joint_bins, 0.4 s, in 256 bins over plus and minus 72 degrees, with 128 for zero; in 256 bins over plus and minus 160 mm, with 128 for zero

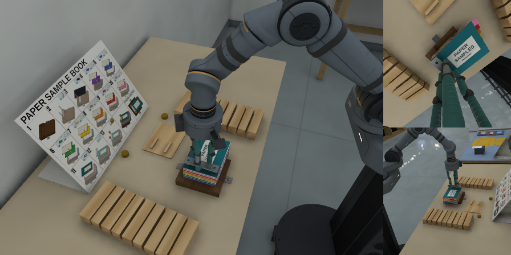R joints -50 48 44 96 -12 46 3, 566 130 103, 1 -1 -100, -23 -97 0, 35. Torso joints 845. Base. Camera 514 709 832, 9 -69 -72, -99 -13 0

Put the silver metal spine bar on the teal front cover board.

128 128 130 127 129 126 129 0 128 128 128 128
